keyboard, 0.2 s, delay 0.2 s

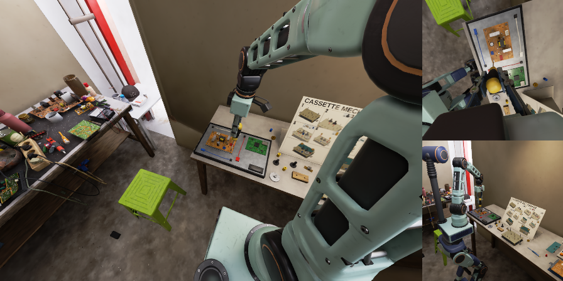R 102 453 396, -4 100 1, 37 0 93, 28. Base. Camera 1462, 0 80 60, 100 0 0

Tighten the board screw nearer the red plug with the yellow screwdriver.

> d1 q24 x9
